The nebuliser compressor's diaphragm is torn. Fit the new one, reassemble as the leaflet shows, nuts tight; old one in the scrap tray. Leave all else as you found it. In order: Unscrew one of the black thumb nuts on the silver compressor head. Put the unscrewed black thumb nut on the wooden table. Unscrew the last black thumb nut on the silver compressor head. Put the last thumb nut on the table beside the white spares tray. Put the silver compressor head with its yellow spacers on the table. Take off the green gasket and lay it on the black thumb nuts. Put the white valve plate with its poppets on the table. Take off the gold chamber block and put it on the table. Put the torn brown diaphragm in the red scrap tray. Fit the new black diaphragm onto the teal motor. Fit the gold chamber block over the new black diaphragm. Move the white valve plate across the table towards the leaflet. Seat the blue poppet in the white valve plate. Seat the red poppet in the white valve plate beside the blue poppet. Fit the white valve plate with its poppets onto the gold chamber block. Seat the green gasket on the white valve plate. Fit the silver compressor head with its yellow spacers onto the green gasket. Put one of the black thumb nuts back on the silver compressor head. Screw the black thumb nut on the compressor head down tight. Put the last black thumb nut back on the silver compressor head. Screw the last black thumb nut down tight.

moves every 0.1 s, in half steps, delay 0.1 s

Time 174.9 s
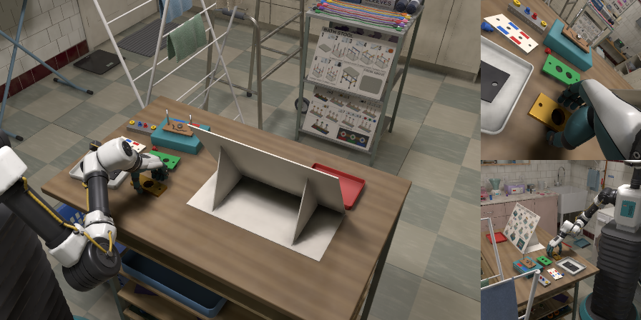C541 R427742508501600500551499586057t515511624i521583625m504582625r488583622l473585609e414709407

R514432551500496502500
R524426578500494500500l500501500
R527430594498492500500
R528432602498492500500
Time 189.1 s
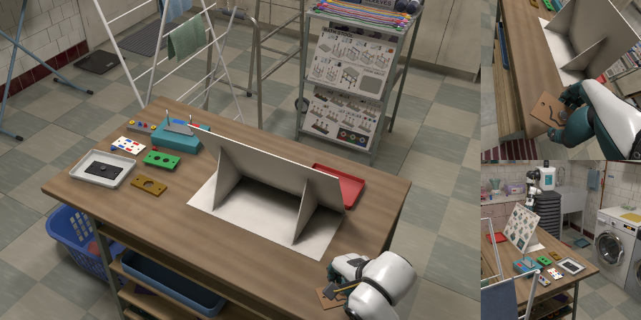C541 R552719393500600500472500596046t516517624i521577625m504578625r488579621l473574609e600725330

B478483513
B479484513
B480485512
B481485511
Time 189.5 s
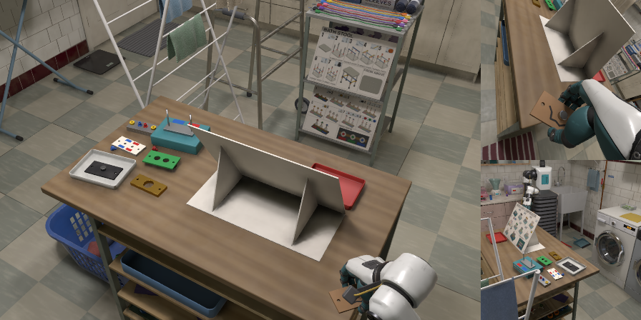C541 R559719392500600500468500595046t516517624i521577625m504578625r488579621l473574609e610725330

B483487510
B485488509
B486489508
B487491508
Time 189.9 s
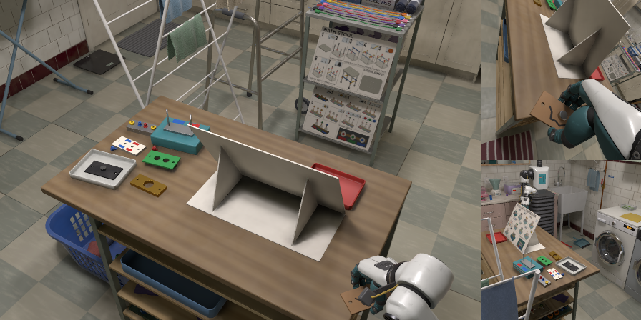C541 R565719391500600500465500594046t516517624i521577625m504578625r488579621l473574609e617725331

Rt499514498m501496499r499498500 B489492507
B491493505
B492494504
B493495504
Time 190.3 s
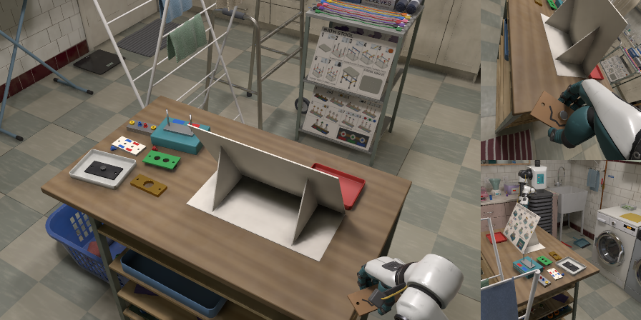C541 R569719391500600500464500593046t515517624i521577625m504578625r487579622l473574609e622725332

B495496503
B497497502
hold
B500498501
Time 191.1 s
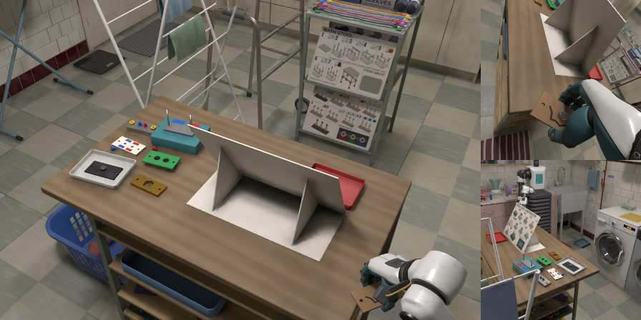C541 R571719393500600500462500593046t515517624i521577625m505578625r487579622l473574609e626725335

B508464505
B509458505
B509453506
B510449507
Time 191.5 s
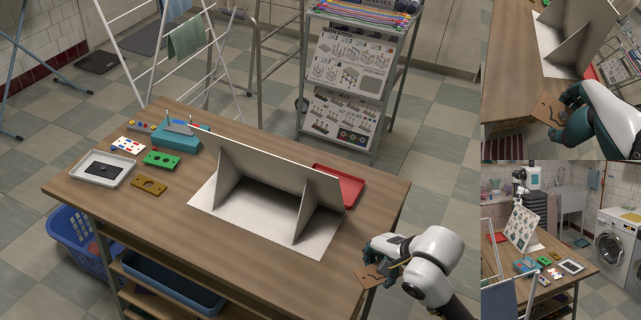C541 R575719409500600500461500592046t515517624i521577625m505578625r487579622l473574609e631725350

B512445508
B512443508
B512441508
B512440508
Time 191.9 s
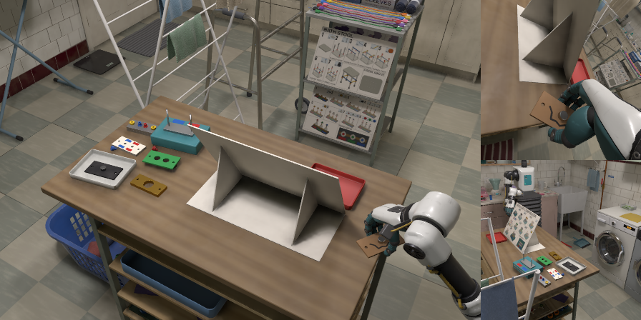C541 R581719432500600500459500591046t515517624i521577625m505578625r487579622l473574609e638725373

B512441508
B512442508
B512444507
B511447507
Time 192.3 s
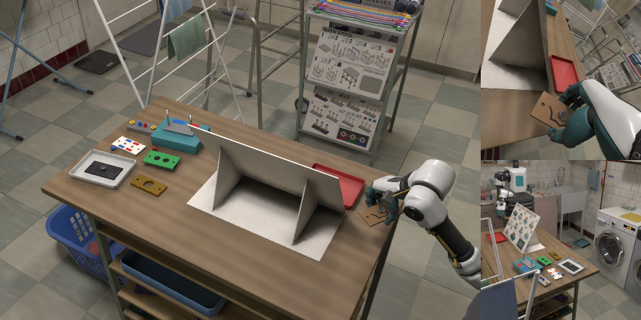C541 R587719456500600500457500590046t515517624i521577625m505578625r487579622l473574609e645725398

B510450507
Rt501514498i500494500m500496499 B509455506
B508462505
B506468504
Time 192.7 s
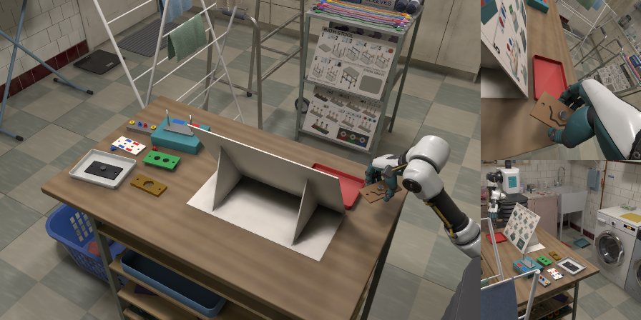C541 R591719475500600500455500589046t515517624i521578626m504578625r487579622l473574609e650725419

Rt501512498r501498500 B505475503
Rt500511498m500497499 B504483503
Ri500494499 B502490502
Rt500510498
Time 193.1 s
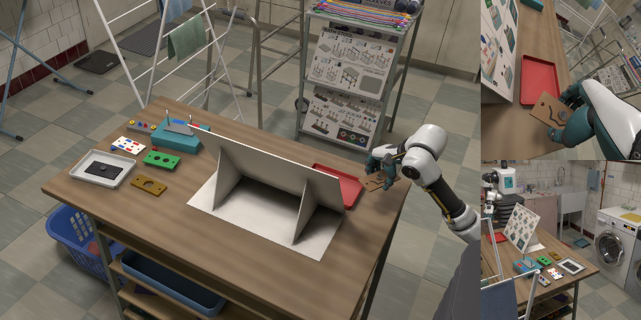C541 R593719484500600500454500589046t516517624i521578626m504578625r488578622l473574609e652725430

Rt500513498
Rt500514498i500494499
hold
hold
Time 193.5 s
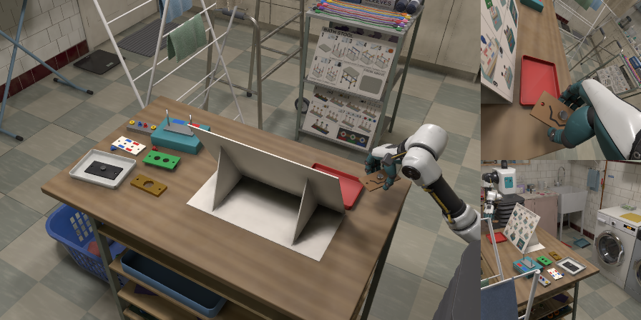C541 R593719484500600500454500589046t516517624i521577625m504578625r488578622l473574609e653725431

R492502505500486500500
R485506509500468500500
R477512516500446498500
R472516522500430498500
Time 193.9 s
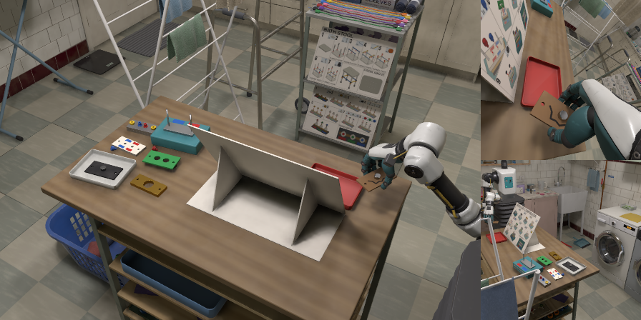C541 R591720486500600500442500581046t516517624i521577625m504578625r488579622l473574609e657724436

R468518525498422498500
R466518525498420500500
R464518525498420500500
R464518525498420500500
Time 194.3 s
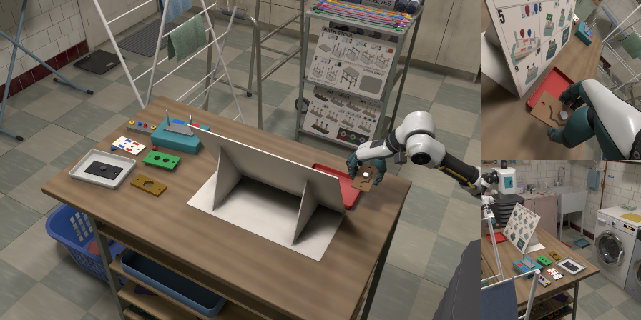C541 R585725492503600500408502539046t516517624i521577625m504578625r488579622l473574609e673713457

R464516527498420500500
R464516527500420502500
R464518527500420502500
R464518527500420500500
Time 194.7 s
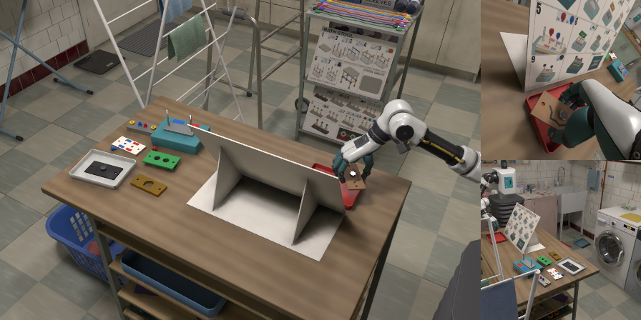C541 R578730498503600501401504483046t516517624i521577625m504578625r488579622l473574609e668706467

R466518527500422498500
R468516525500422498500
R473512518500436500500
R481506512500454500500
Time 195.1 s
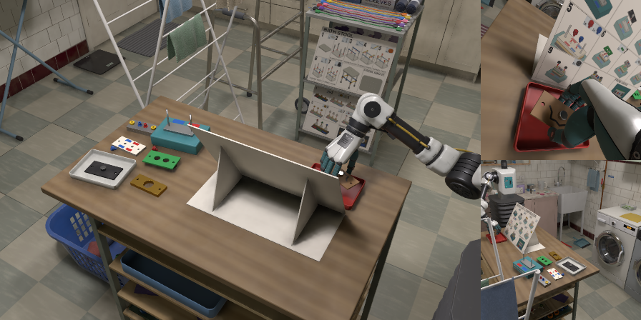C541 R571734504504600502424504435046t516517624i521577625m504578625r488579622l473574609e645703469

R492502505500474500500
hold
hold
hold
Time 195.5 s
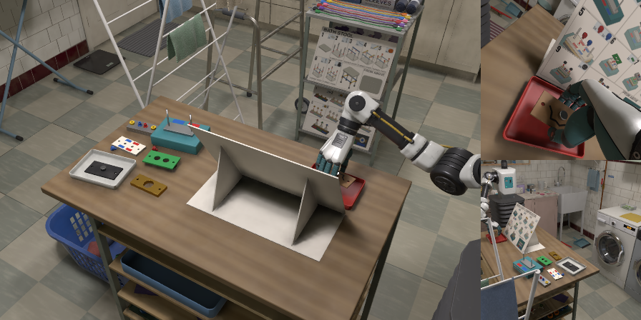C541 R569735505503600502436504423046t516517624i521577625m504578625r488579622l473574609e635699469

R500496498
R498500498498502498500
R494504498492502497500
R494514498490502497500
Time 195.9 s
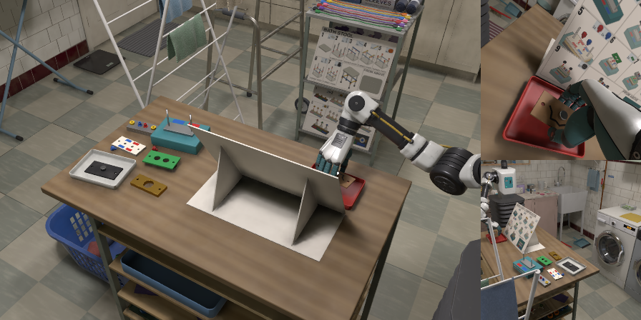C541 R569736505504600501435503424046t516517624i521577625m504578625r488579622l473574609e634699469

R494526498490502497500
R496532498492502497500
R498524498
R500512498t500507499i500497500m500498500r500499500
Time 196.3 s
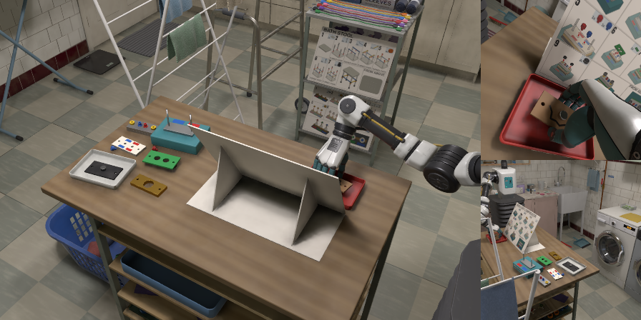C541 R568741505506600494434499425046t516517624i521577625m504578625r488579622l473574609e630697469

R502504496t500501500i500499500m500499500r500499500
Rt500498500i500502500m500502500r500502500l500502500
Rt500496500i500504500m500505500r500505500l500505500
R502498498t500494500i500506500m500507500r500507500l500512500
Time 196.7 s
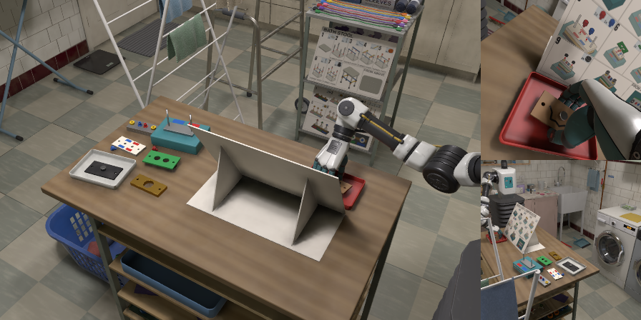C541 R568743505506600494434499425049t516515624i521579625m504579624r488580622l473575609e629697468

Rt499494500i500504500m500508501r500504500l500510500
Rt499494500m500507501
hold
Rt499500500m500505501
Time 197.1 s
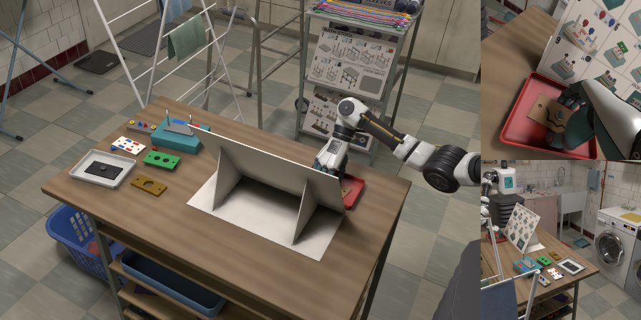C541 R568743505506600494434499425061t515508624i521583625m504585625r488585622l473586609e629697468

Rt500502500
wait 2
R502486496m499503501
R502472496502500500500t500506500i500494500m500496501r500494500l500494500
R506458496507506508500t500512500i500488500m500489500r500488500l500488500
R511454491511518511500t500512500i500488500m500488500r500488500l499488500
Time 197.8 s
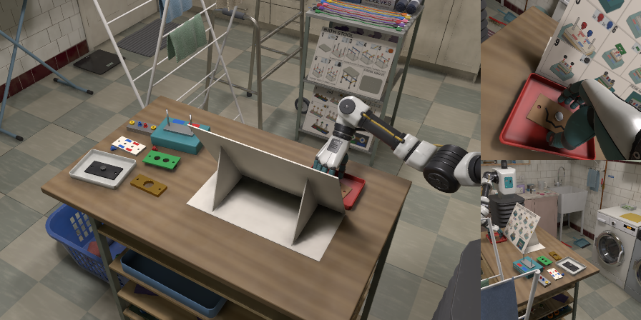C541 R568740505506600494434499425059t515511624i521582625m504588626r488583622l473585609e630697469

R523460482511542509500t500511500i500490500m500487499r500489500l499490500
R532468473506564504500t500502500i500495500m500489500r500494500l500495500
R536474469500576502500t500503500i500497500m500494500
R536474469498580502500t500500499m500500499
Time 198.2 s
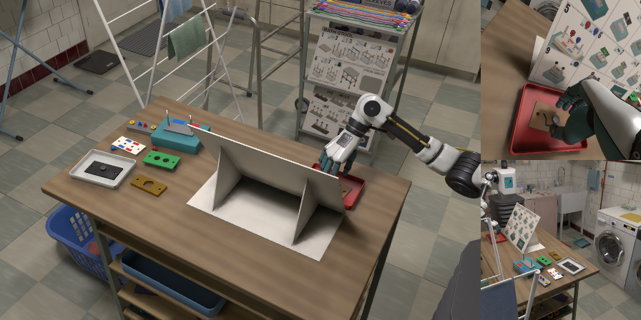C541 R571733503500600501417501445032t515523624i521569625m504571625r488569622l472571609e649703469

R534474467498582500500t500506499i500496499m500500499
R534474467498582500500t500501500i500499500m500499500
R534474467500582500500t500505499i500498499m500497500
R536474467500582500500t501508498i500496499m500496499
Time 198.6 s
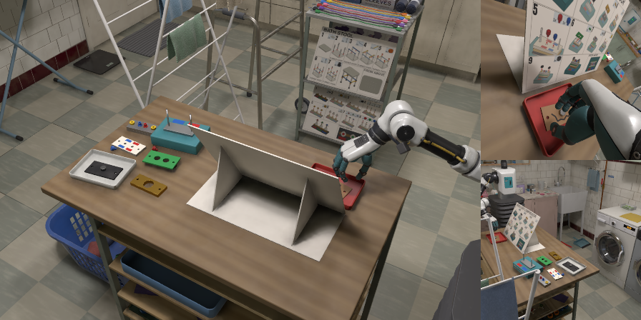C541 R579728497500600500400500499026t515526624i521566625m504569625r488568622l473570609e671705467

R534474469500582500500t500500501i500501500m500501500
R534476471498582500500t500502500i500499500m500501500
R534476471498582498500t499495501i500504501m500500501
R534476469500582498500
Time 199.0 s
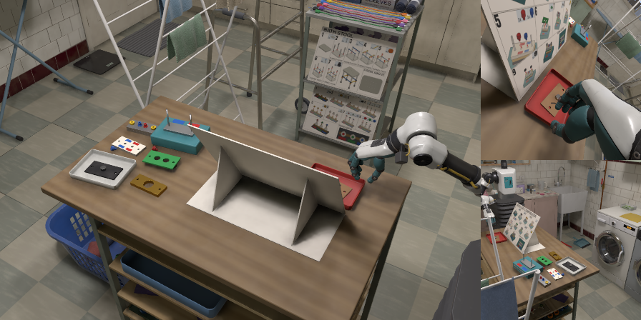C541 R586723491498600500416499553022t515529624i521565625m504568625r488568622l473570609e674713456

R528480472500568496500t500497501
R520486478498550496500
R511492489498528496500
R504498496
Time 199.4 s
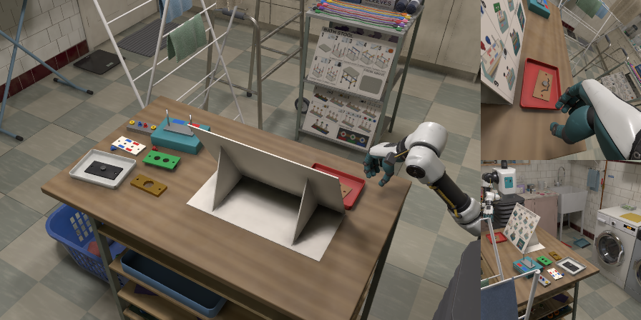C541 R592719486498600500450499587026t515526624i521567625m504567625r488568622l473570609e657724435

hold
hold
hold
hold
